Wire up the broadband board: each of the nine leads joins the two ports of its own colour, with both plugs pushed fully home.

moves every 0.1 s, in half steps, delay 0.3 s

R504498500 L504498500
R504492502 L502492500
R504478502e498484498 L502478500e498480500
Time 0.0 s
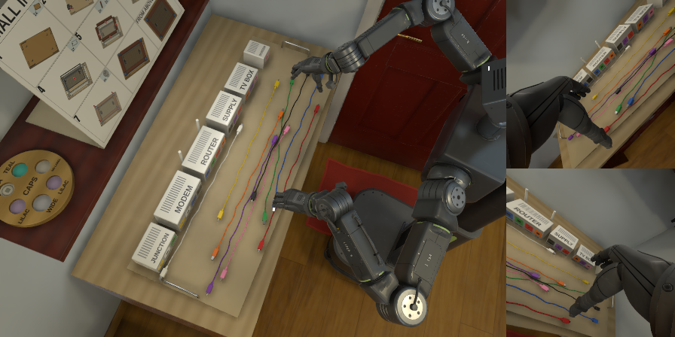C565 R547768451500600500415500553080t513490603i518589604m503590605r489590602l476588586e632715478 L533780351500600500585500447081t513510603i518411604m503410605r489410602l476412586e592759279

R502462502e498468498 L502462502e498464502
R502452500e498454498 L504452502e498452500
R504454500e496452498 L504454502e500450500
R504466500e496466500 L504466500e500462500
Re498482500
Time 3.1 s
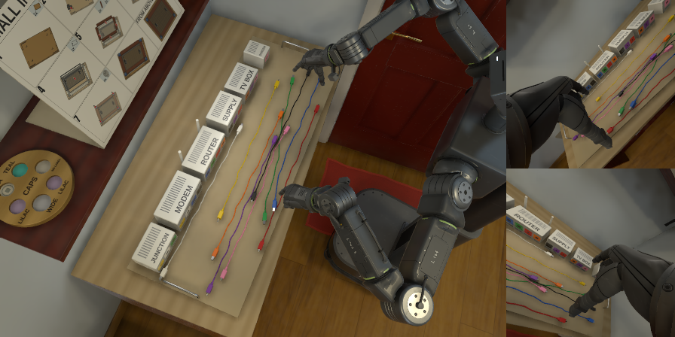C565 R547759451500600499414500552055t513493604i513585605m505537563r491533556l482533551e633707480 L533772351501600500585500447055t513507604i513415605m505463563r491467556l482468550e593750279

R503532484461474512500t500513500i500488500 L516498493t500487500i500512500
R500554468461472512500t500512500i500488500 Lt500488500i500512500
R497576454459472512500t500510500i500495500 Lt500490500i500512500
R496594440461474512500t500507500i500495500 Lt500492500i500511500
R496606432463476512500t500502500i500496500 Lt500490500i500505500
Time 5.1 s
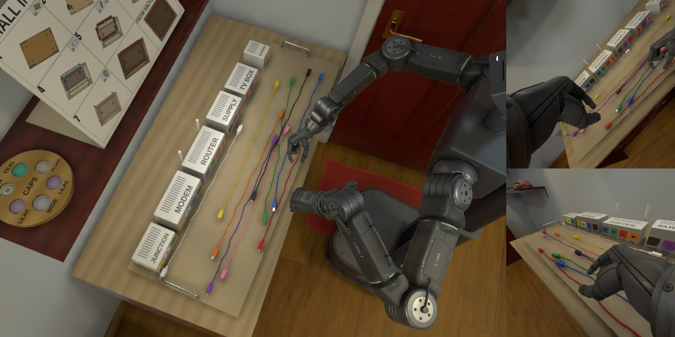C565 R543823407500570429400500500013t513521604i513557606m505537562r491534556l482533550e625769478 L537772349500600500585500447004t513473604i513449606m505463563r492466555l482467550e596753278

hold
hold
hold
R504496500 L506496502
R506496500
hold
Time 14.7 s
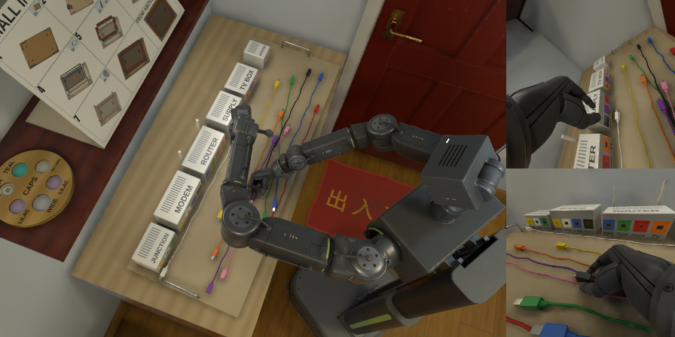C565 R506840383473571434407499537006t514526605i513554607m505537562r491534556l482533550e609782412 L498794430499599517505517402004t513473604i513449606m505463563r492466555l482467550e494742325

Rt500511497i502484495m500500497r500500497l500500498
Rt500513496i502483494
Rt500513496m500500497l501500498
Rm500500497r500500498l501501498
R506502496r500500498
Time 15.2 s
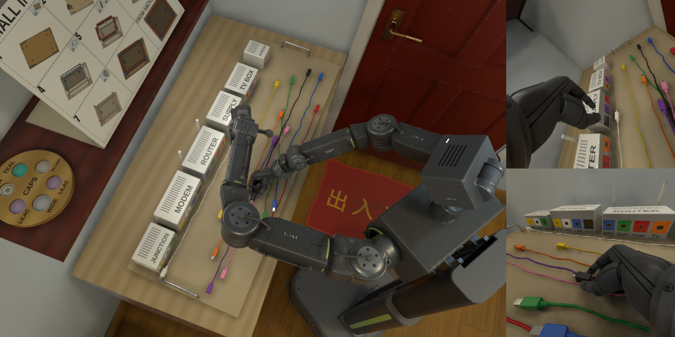C565 R506840383473570434407499537002t514528605i513551606m505537560r491534554l482533549e609782412 L498794430499599517505517402004t513473604i513449606m505463563r492466555l482467550e494742325

R508490502m500500497r500500498l500500498
R510474507r500500498l500500498
R511454513498502498500
R511444513496506498500t500509497i502488496m500500498r500500498l500500498
R511444509490516495500t500506498i501491497r500501498l500501498e504448534
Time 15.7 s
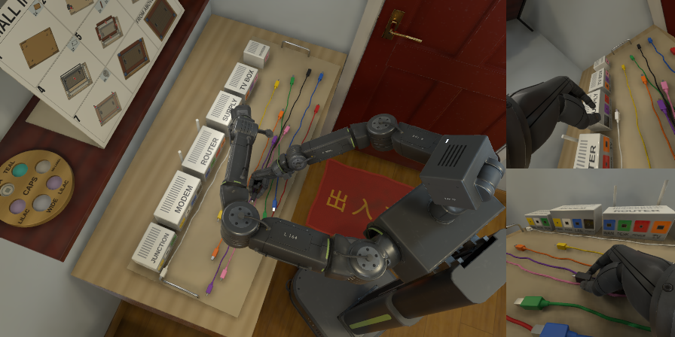C565 R507839383474571434407500537002t513528605i513550606m505537556r492534551l482534546e609781414 L498794430499599517505517402004t513473604i513449606m505463563r492466555l482467550e494742325

R508448506482524493500m500500499r500501499l500501499e510462527
R508448502477530491500i501492498m500500501r500501500e519486521
R508448500475532491500l500500501
R508448502477532491500i501491498
R506454502482528493500t501509498i502490497
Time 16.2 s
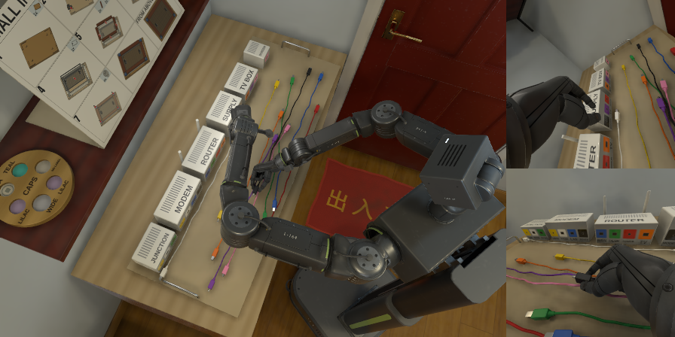C565 R508828386469566432412507547003t513527605i513550606m505537555r492535549l482535544e611773420 L498793430499599517505517402004t513473604i513449606m505463563r492466555l482467550e494742325

R504466502488520495500t501510497i502489496m500500499
Rt501512497i502488496r500501499l500500499
Rt501511497i501490497m500501498
Rt501508498i501493498m500500499
Rt501507498m500500501l501500500
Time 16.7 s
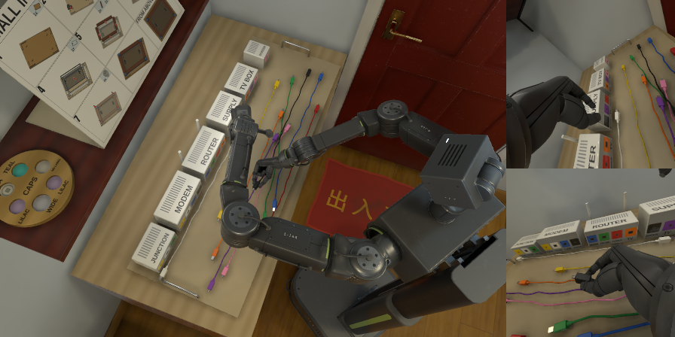C565 R508820386460560431422517560003t512527605i513549606m505537555r492535549l482535545e616776421 L498793430499599517505517402004t513473604i513449606m505463563r492466555l482467550e494742325

Rt501506498r500500501l501500501
Rt501508498i501491497
Rt501509498i501490497
hold
Rt501510497m500500499r500500499l500500499
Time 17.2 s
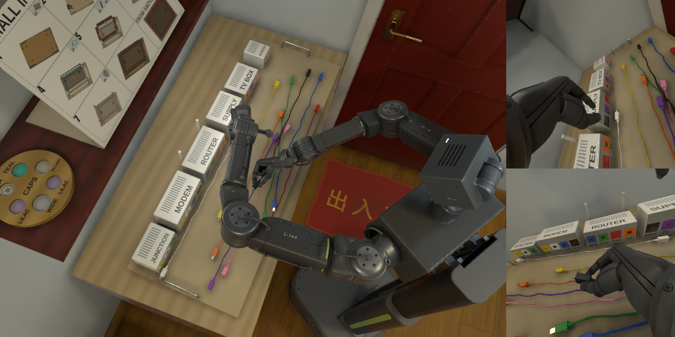C565 R508820386460559430422518560003t512527605i513549606m505537555r492536549l482535545e616776421 L498794430499599517505517402004t513473604i513449606m505463563r492466555l482467550e494742325

hold
hold
B499503503
B496513511
B492526522
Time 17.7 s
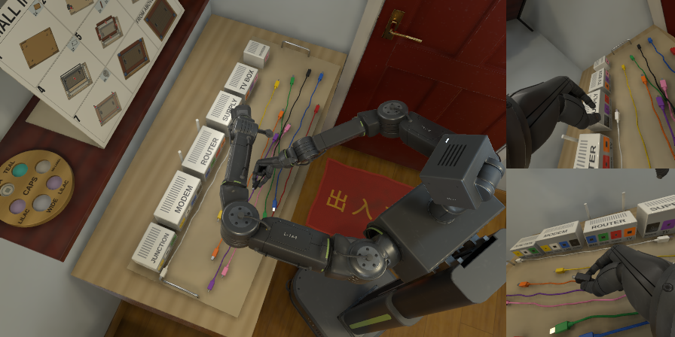C565 R508820386460559430422518560003t512528605i513549606m505537554r492536548l482535544e616776421 L498794430499599517505517402004t513473604i513449606m505463563r492466555l482467550e494742325

B487538531
B484547539
B482552543
B482552543
B484547539
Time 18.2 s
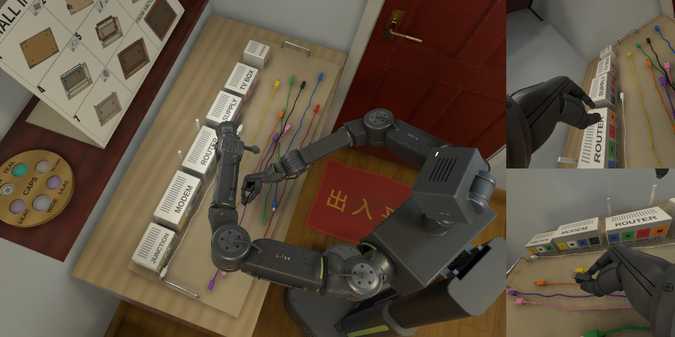C565 R493820362466559427417518553003t512528605i513549606m505537554r492535548l482535544e597776407 L479794405498599517514517402004t513473604i513449606m505463563r492466555l482467550e484742300

B487539533
B490529524
B494516513
hold
R506498506
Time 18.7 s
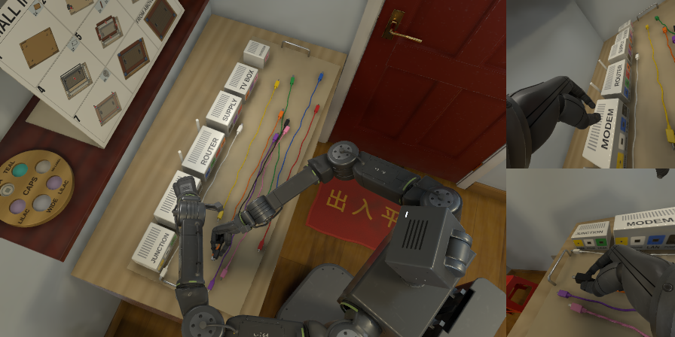C565 R474820323477560423411518541003t512528605i513549606m505537554r492535548l482535544e571776383 L454793363496598517527517405004t513473604i513449606m505463563r492466555l482467550e474742262

hold
hold
hold
hold
hold
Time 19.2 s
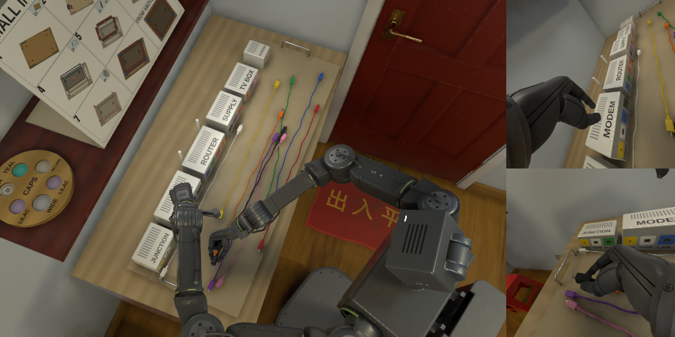C565 R474820322477559423410518540003t512528605i513549606m505537554r492535548l482535544e570776381 L454794363495599516528517405004t513473604i513449606m505463563r492466555l482467550e473742259

hold
hold
hold
hold
R505498522494510496500t502511497i502488496 L501504510504500502500
